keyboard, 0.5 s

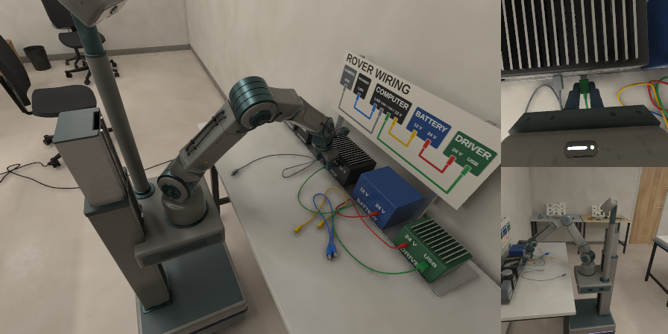R 344 680 778, 36 92 15, 37 0 -93, 17. Base. Camera 1540, 3 67 74, 100 -4 0

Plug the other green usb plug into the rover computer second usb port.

> d16 r1 w6 x8
